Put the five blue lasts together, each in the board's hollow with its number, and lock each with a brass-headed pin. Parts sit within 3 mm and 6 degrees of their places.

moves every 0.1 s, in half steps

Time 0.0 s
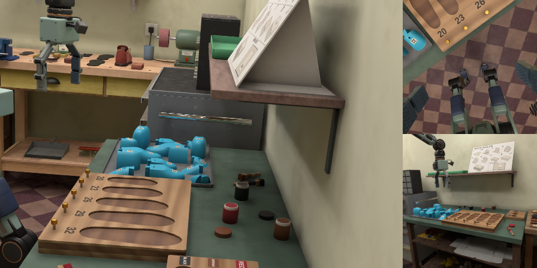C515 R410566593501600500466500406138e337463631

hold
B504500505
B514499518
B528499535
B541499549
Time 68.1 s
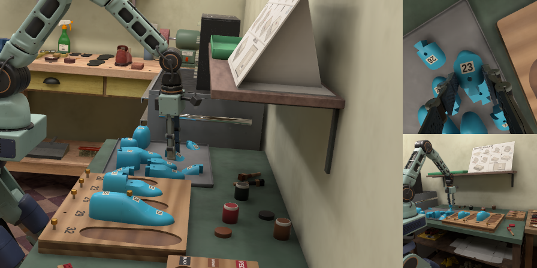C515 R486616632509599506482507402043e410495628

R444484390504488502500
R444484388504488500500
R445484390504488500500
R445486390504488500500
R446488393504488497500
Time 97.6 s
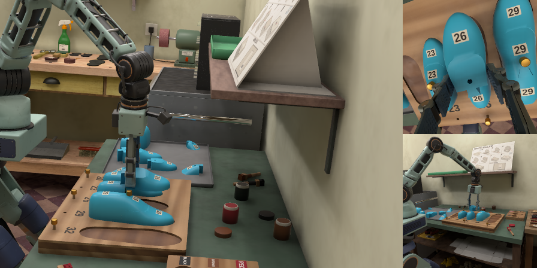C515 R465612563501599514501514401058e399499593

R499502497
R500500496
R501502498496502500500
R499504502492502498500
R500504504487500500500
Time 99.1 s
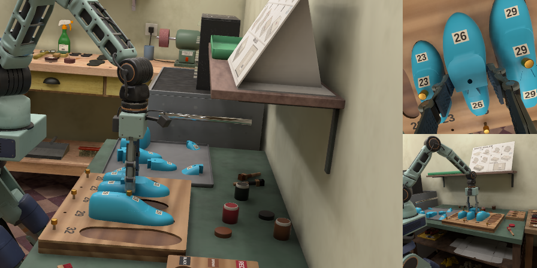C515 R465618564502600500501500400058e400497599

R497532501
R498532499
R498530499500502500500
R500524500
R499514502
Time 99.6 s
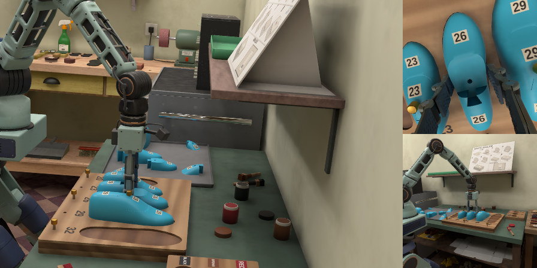C515 R465626564502600499500499400058e403500596

R499510502
R499510502501500503510
R500510500503500504507
R500506500
hold
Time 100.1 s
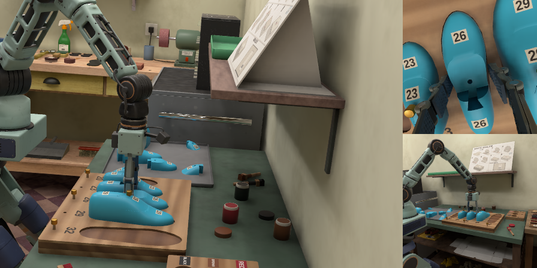C515 R465627564501600500500500400065e405501596

hold
hold
hold
R502488501
R501472503
R504448511499498497500
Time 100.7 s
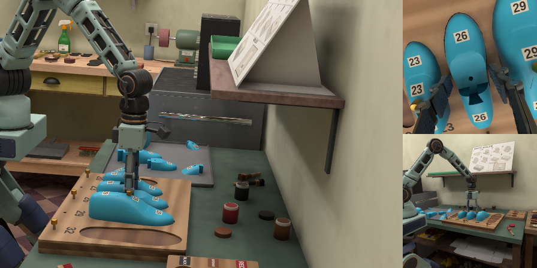C515 R465624564501600500500500400065e403499597

R508430521
R518428542498498499500
R528440562498498499500
R538458584499498497500
R543474597499496497500
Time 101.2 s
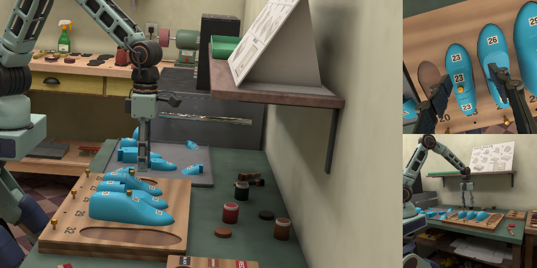C515 R472607581504600498502498400065e398492607

R547490606499496497500
R548504609502496496500
R549516612502496496500
R548520609502496496500
R548524609502494496500
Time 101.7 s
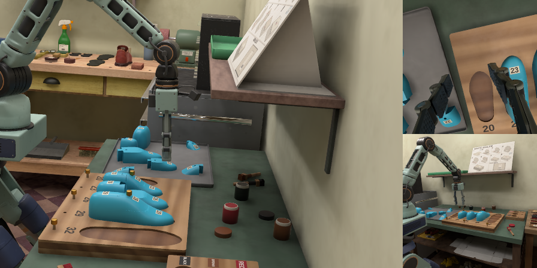C515 R485609611507600499506498400065e404493617

R549526607502494496500
R548528609502496496500
R546528608503496495500
R546530604503496495500
R547534602503496495500
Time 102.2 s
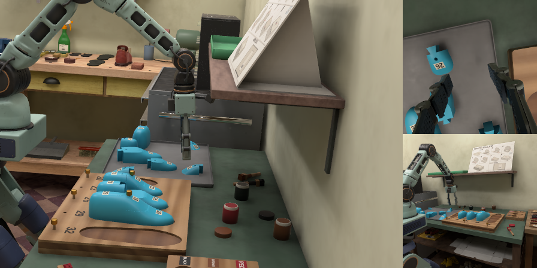C515 R498617641510599501510500401065e416500626

R540538589502496496500e544536529
R532536573
R523532546
R510526525503498499500
R504514506
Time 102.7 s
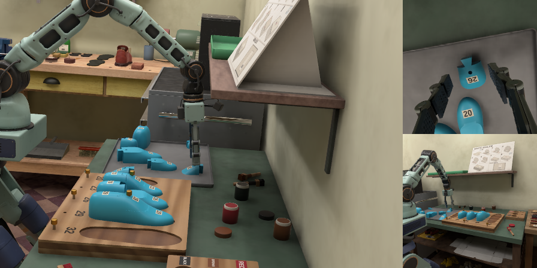C515 R504626655511599502512501401065e426508633

hold
hold
hold
hold
R500508500497500505500
R502518501497500512500
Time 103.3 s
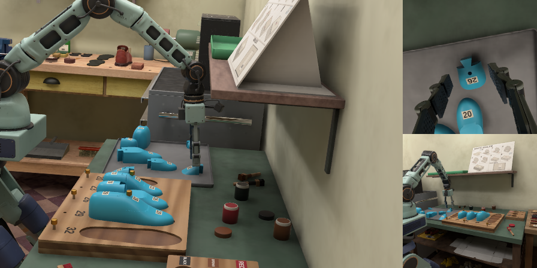C515 R505627655509600501512500401065e427509633

R502528501498500514500
R503532499499500513500
R500526500
R500520500499500502500
hold
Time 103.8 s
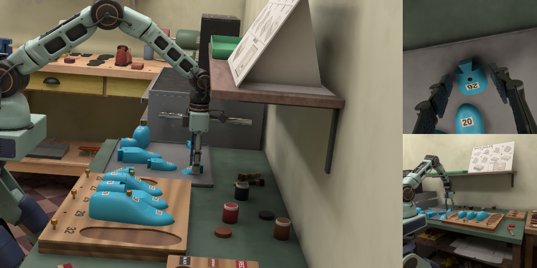C515 R505634655501600500512500401065e433516634

hold
R500500500500500500476
R500500500
hold
hold
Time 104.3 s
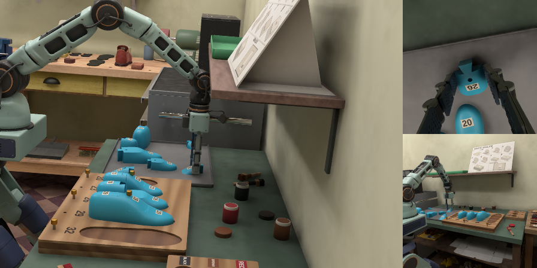C515 R505634655501600500512500401049e433517634

hold
hold
hold
R500498500500500500490
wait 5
R499488497501502498500
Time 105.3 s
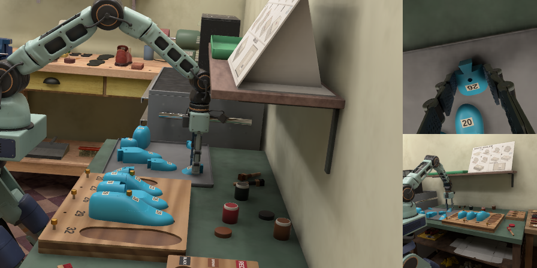C515 R505634655501600500512500401048e433517634

R496474494502508496500
R489464477503524493500
R479464459504540491500
R473466445505554494500
R472470438505564498500
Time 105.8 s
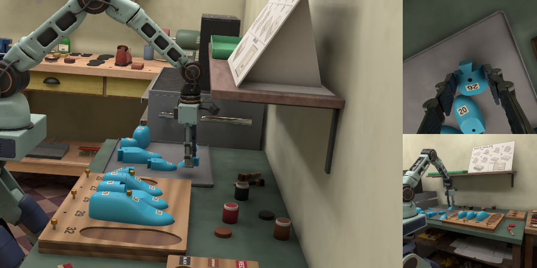C515 R500625645508600502478504403048e424506631

R471474435505568503500
R472476434506568505500
R471480435506566505500
R472482436506566507500
R472482434504566506500
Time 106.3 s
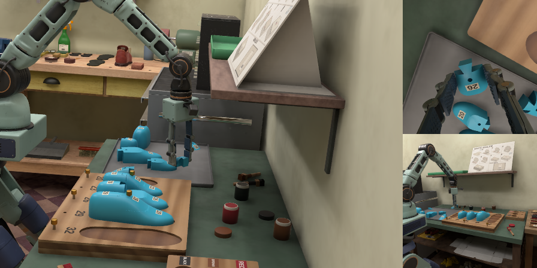C515 R493619627506600504424507436048e416500627

R471482435504566506500
R471484435504566506500
R473484434504566506500
R472486436506566507500
R472486436504566506500
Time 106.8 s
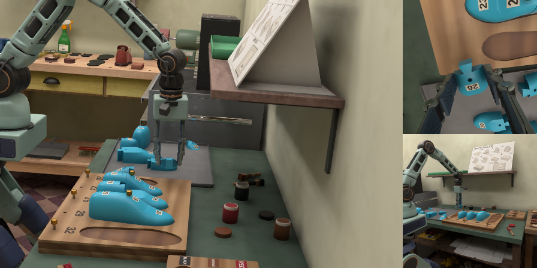C515 R485614609503600506400504494048e412497625

R471486435504566506500
R471486435504566506500
R472486434503566508500
R473488434503566508500
R471488435503566508500
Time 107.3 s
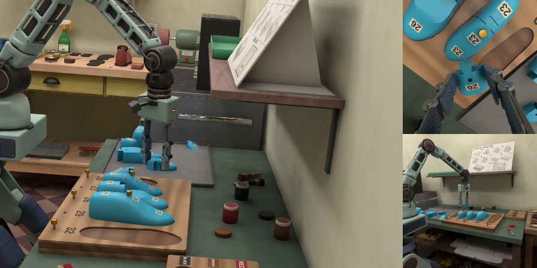C515 R477611591501600509416496555048e410496621

R471488435503566508500e495500478
R472490434503566508500e498502477
R472492434504568506500
R471494435503566508500
R471496435503564508500
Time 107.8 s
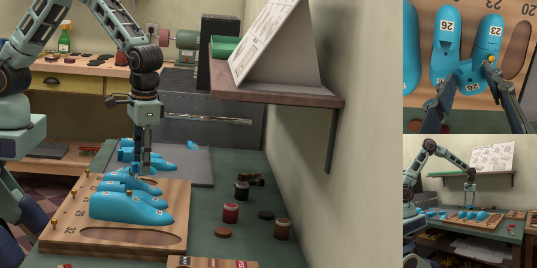C515 R469609573501599512465489593048e410497616

R476500442503558508500
R478504452504550506500
R487510467502534505500
R491512481499518502500
R497508492499508502500
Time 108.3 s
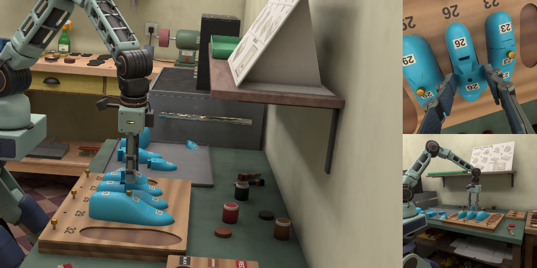C515 R465611563501599514499486599048e413500612

hold
R500500500500500500500
hold
hold
R499508502501500503500
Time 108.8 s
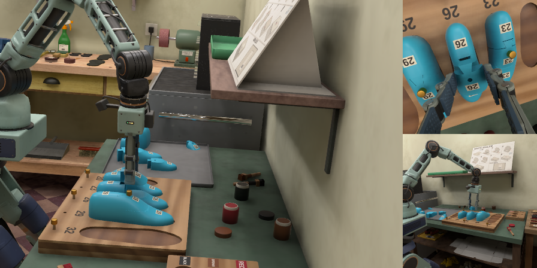C515 R465611563501599514500486599048e413500611

R499516502
R500516500501498503500
R498508499
R499504497500500500500
hold
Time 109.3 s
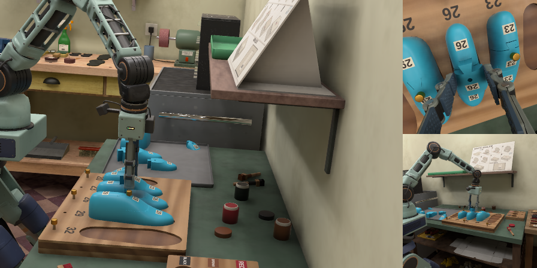C515 R464614563499599515499485599048e415502611

R500502500496500500500
R500502500491500500500
R501504503487500500500
R500506504485500499500
R500506504487500500500
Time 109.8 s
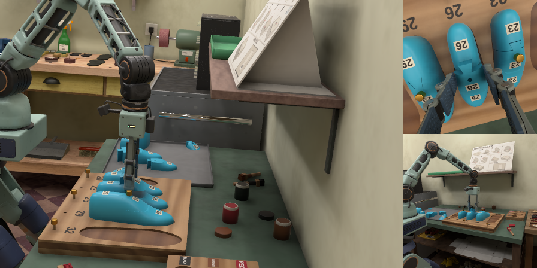C515 R465615564499600504499496600048e414500615

R500502504489500499500
hold
hold
hold
R500516500
